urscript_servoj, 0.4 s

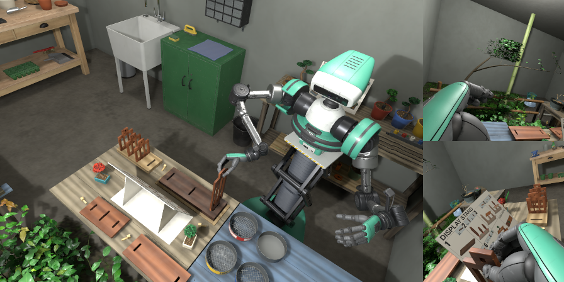R joints 97 35 -109 111 -155 93 -6, 575 -122 1123, 79 22 -56, 31 -95 6, 4, tips 17 39 125, 22 59 123, 4 58 126, -12 69 122, -28 71 109. L joints 10 30 39 115 78 -72 24, 468 374 1246, 47 -75 -46, -87 -33 -36, 96, tips 15 12 123, 21 -106 124, 4 -106 125, -13 -107 122, -28 -104 102. Torso joints 370. Base. Camera 1205 404 2112, -51 -51 -69, -76 64 9
servoj([1.6909, 0.6148, -1.9049, 1.9377, -2.7054, 1.6167, -0.1015]) # right
rq_move(244) # right
set_thumb([0.017, 0.039, 0.125]) # right
set_index([0.022, 0.059, 0.123]) # right
set_middle([0.004, 0.058, 0.126]) # right
set_ring([-0.012, 0.069, 0.122]) # right
set_little([-0.028, 0.071, 0.109]) # right
servoj([0.1819, 0.5288, 0.6728, 2.0059, 1.3580, -1.2501, 0.4176]) # left
rq_move(0) # left
set_thumb([0.015, 0.012, 0.123]) # left
set_index([0.021, -0.106, 0.124]) # left
set_middle([0.004, -0.106, 0.125]) # left
set_ring([-0.013, -0.107, 0.122]) # left
set_little([-0.028, -0.104, 0.102]) # left
set_torso([0.370])
set_base([0.000, 0.000, 0.0000])

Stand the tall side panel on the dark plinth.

servoj([1.7173, 0.5965, -1.9631, 1.9305, -2.6946, 1.5977, -0.0555]) # right
rq_move(255) # right
set_thumb([0.017, 0.065, 0.114]) # right
set_index([0.021, 0.047, 0.118]) # right
set_middle([0.005, 0.047, 0.121]) # right
set_little([-0.027, 0.072, 0.109]) # right
servoj([0.1796, 0.5263, 0.6732, 2.0053, 1.3582, -1.2492, 0.4142]) # left
set_torso([0.371])
set_base([0.000, 0.000, 0.0001])
